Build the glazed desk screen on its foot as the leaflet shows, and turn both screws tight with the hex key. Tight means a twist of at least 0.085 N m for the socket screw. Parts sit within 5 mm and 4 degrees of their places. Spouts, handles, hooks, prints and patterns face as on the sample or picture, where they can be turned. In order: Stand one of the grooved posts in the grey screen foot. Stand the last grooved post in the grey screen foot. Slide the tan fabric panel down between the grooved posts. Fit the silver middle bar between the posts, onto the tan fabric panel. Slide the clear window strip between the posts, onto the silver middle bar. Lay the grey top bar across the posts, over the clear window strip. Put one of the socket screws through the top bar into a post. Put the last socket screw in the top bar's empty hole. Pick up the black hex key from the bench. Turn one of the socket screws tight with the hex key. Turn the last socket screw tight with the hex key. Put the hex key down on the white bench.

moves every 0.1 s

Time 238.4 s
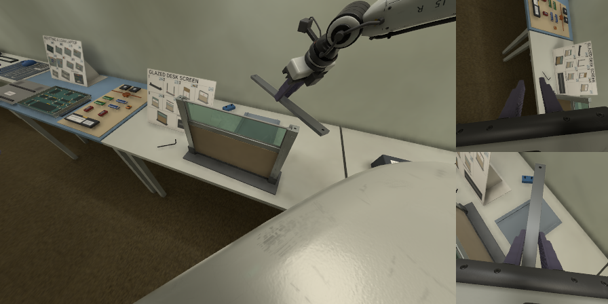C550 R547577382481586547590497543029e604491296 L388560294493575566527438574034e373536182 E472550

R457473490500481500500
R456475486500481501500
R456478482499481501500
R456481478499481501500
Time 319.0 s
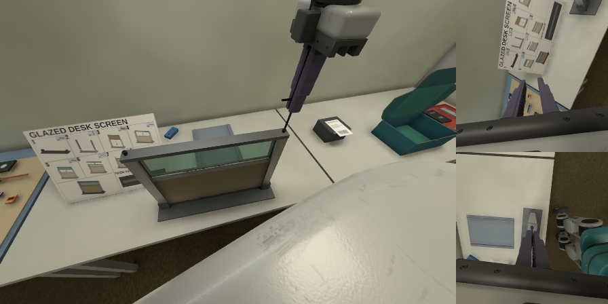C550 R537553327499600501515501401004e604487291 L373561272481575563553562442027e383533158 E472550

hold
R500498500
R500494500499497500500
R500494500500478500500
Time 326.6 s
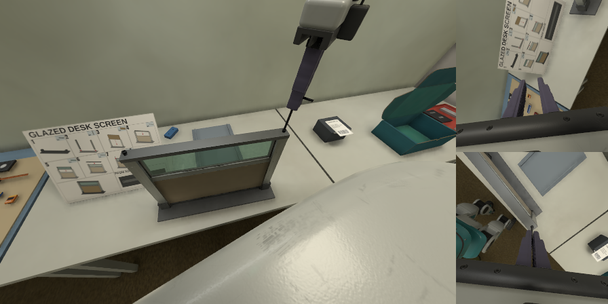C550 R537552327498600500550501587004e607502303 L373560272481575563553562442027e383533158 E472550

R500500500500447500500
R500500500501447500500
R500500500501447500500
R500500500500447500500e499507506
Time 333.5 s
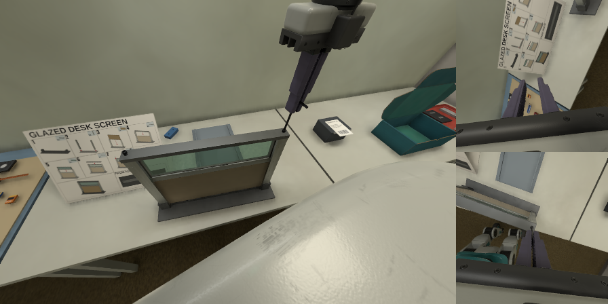C550 R537554327498600500595502531004e607502302 L373561272481575563553562442027e383533158 E472550

R500503500500553500500e500494495
R500503500500554500500
R500503500499553500500
R501503500499550500500e499493495
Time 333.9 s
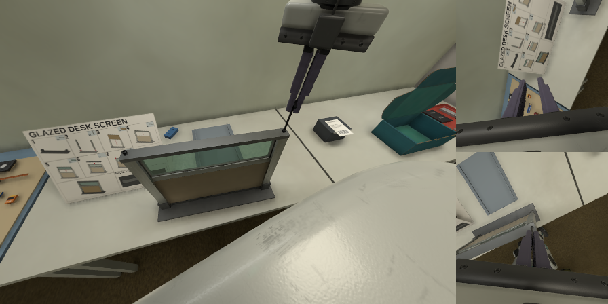C550 R537554327498600500589502454004e607498299 L373560272481575563553562442027e383533158 E472550

R501503500500532500500
hold
R501503500500503499500
hold
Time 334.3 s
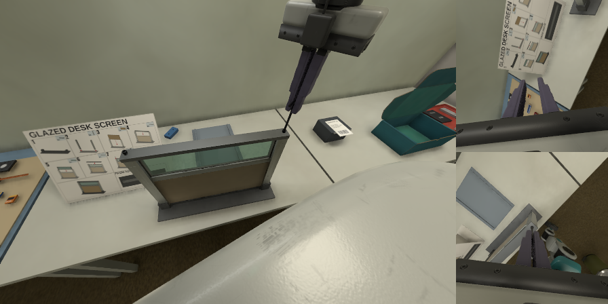C550 R537554327498600501573502432004e607497299 L373560272481575563553562442027e383533158 E472550

hold
R501502500500500500500
R501501500500499500500
R501495500500497499500
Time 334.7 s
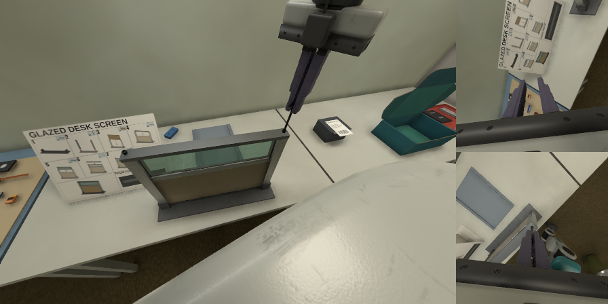C550 R537554327498600501574502433004e607497299 L373560272481575563553562442027e383533158 E472550

R500489500500496499500
R500482500
R500481500500498500500
R500485500
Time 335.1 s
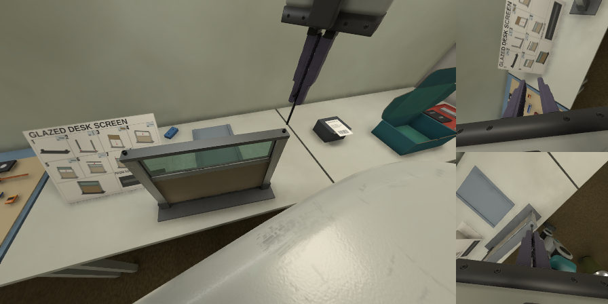C550 R537548327499600501577501436004e606494297 L373560272481575563553562442027e383533158 E472550

R500490500
R500495500
hold
hold
hold
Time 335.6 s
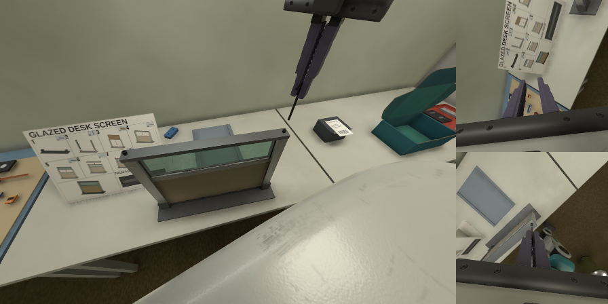C550 R537544327499600501577501437004e605493297 L373560272481575563553562442027e383533158 E472550

B499500505
B499500515
B498500526
R499500500 L499500499 B497500536
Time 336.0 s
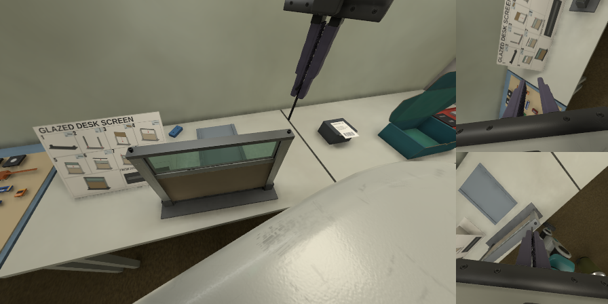C550 R537544327499600501577501437004e605493297 L373560272481575563553562442027e383533158 E472550

B496500545
R499499500 L500500499 B496500553
L500500499 B495500560
B495499566
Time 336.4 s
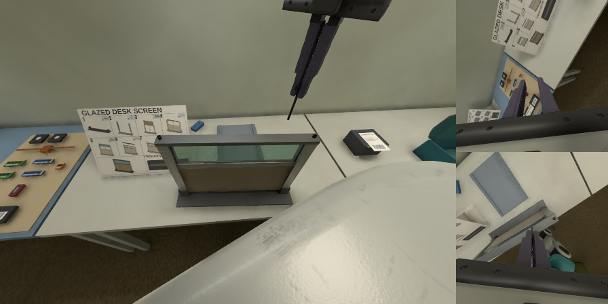C550 R537544327499600500577501437004e605493297 L373560271481575563553562442027e384533158 E472550

L500500499 B494499572
R500500500 B494500575
B494500577
B494499577
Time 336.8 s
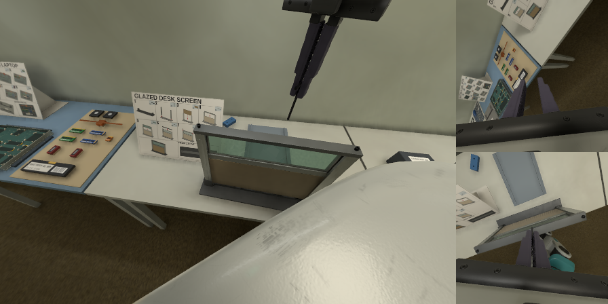C550 R537544327499600500577501437004e602493300 L373560271481575563553562442027e386533153 E472550

B494499576
B494500574
B495500570
B495500565
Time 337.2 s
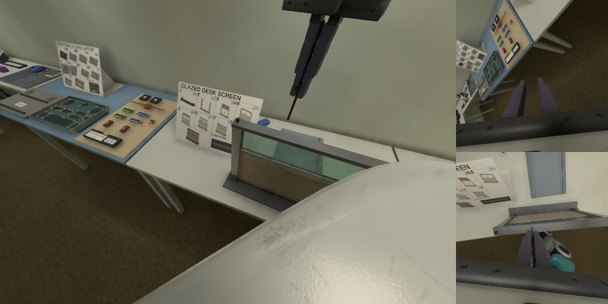C550 R537544327499600500577501437004e605493297 L373560271481575563553562442027e384533158 E472550

B495500559
B496500551
B497499542
B497500533
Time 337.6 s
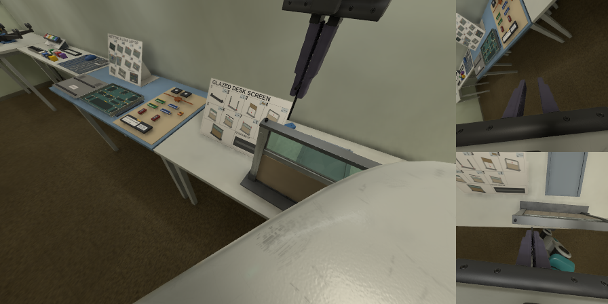C550 R537544327499600501577501437004e605493297 L373560271481575563553562442027e384533158 E472550

L501500502 B498500523
R501500499 B499500512
hold
hold
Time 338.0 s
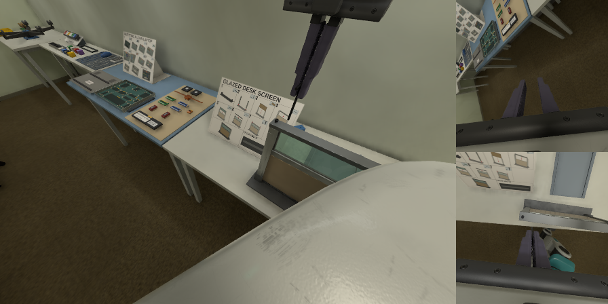C550 R537544327499600501577501437004e605493297 L373560272481575563553562442027e384533158 E472550

R501500500
hold
hold
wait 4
R500499502500498500500
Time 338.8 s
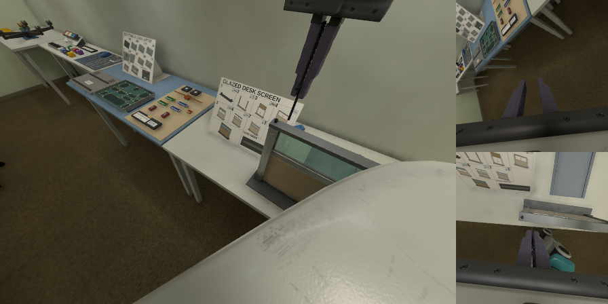C550 R537544327499600501577501437004e605493297 L373560272481575563553562442027e384533158 E472550

R499498504500495500500
R498497507500491500500
R497495510500488500500
R497494513500486499500
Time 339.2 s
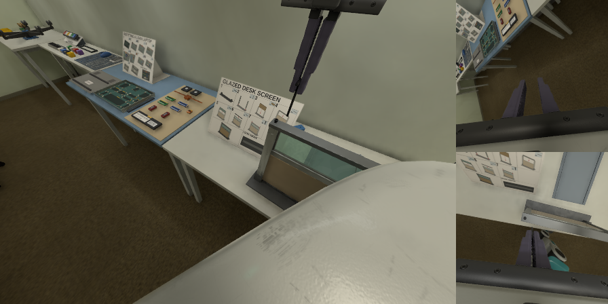C550 R537543330499600500585501447004e603492298 L373560272481575563553562442027e384533158 E472550

R497494514500485499500
R497496512500486500500
R497498510500488500500
R498500507501492500500
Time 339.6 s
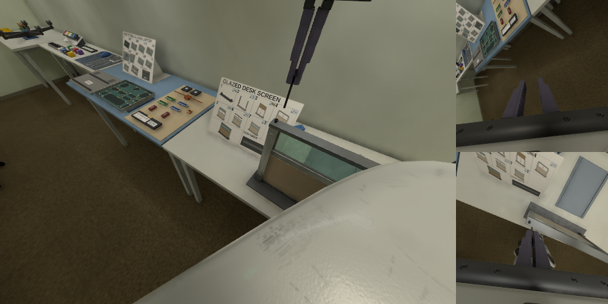C550 R535541335500600500593500464004e600491301 L373560272481575563553562442027e384533158 E472550

R499501503501496500500
R500501501500498500500
hold
hold
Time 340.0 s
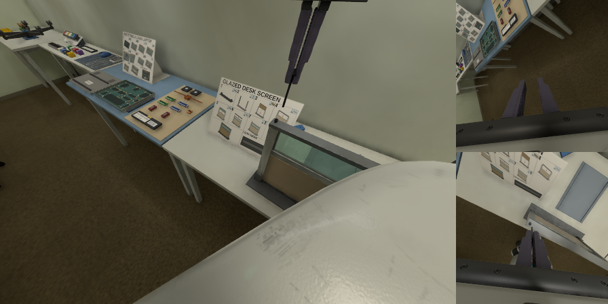C550 R535541336500600500595500470004e599491301 L373560272481575563553562442027e384533158 E472550

hold
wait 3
R499504500
R498508500
R498513501
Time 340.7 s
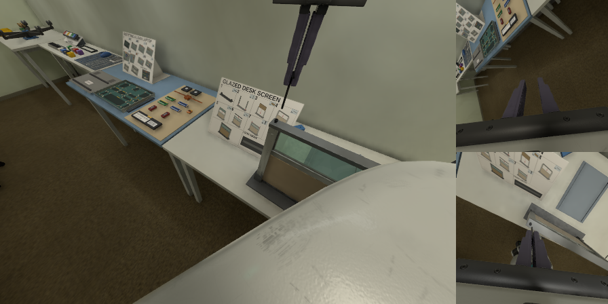C550 R535543336500600500595500470004e599492301 L373560272481575563553562442027e384533158 E472550

R497517501500499501500
R497516500e503508505
R498514500e502507505
R500510500
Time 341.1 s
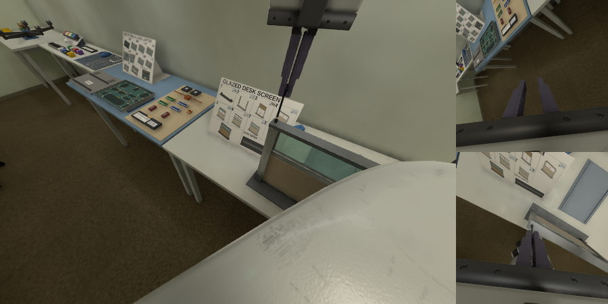C550 R533550336499600500596501471004e600494303 L373561272481575563553562442027e384533158 E472550

R500508500
R500505500
R500504500500503500500
R500502500500516500500
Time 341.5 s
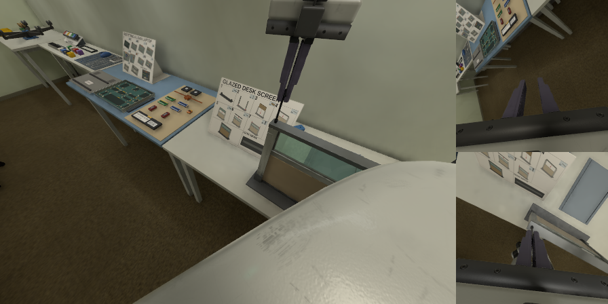C550 R534553336499600500595501469004e601495303 L373561272481575563553562442027e384533158 E472550

R500502500499529500500
R500502500499537500500e499495496
R500502500500540500500
R501502500500541500500
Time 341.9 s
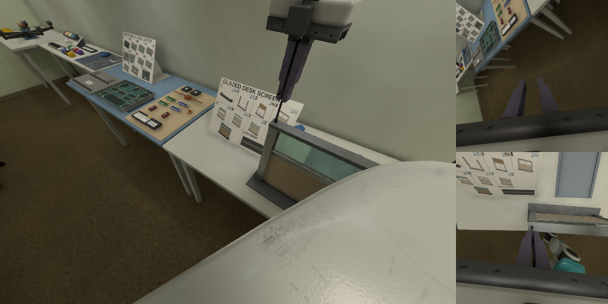C550 R533552336499600500573501432004e600492301 L373561272481575563553562442027e384533158 E472550

R501502500500541500500
R500502500500541500500e497492494
R500502500500538500500
R500502500500524500500
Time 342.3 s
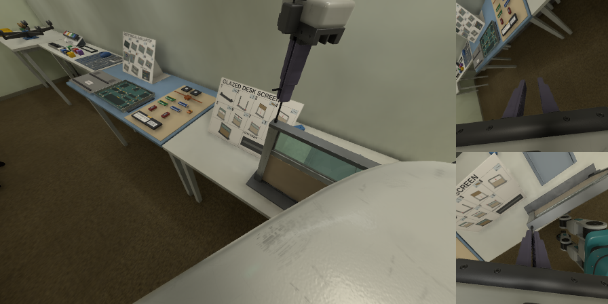C550 R534552336499600501514501401004e599488298 L373560272481575563553562442027e384533158 E472550

hold
hold
hold
R501497500
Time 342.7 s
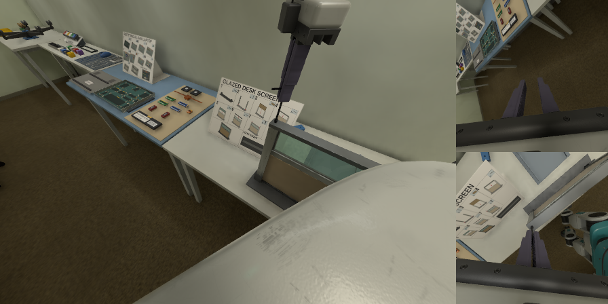C550 R534552336499600501507501400004e599488298 L373560272481575563553562442027e384533158 E472550

R500494500500497500500
R500494500500478500500
R500497500500457499500e503511510
R500500501500448500500
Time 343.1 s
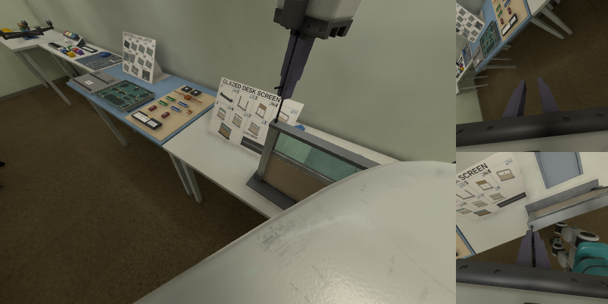C550 R534551336499600501548501413004e599490299 L373560272481575563553562442027e384533158 E472550

R500501501499447500500
R500500500500447500500
R499500500500447500500e501511509
R499500500500447500500
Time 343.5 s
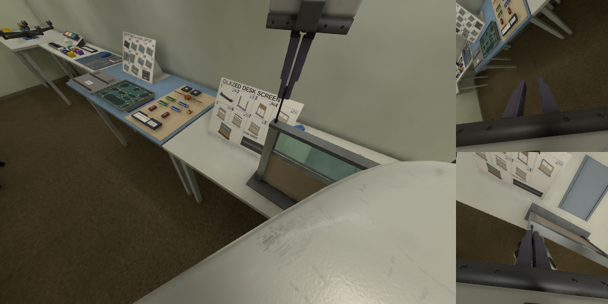C550 R533551336499600500597501475004e600495303 L373560272481575563553562442027e384533158 E472550

R500500500500447500500
R500500499500447500500
R499500499500447500500e500509507
R500500500500447500500
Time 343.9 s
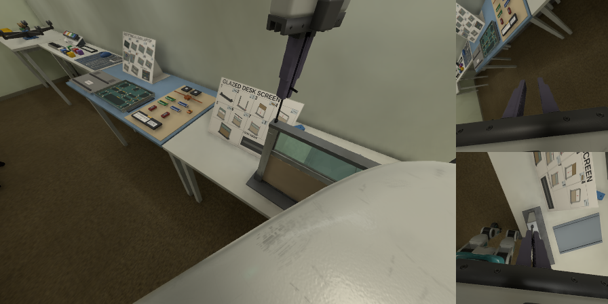C550 R533550336500600500585500553004e600498306 L373560272481575563553562442027e384533158 E472550

R500500500500447500500
R500500500500447500500e499507506
R500500500500447500500
R500500500499447500500
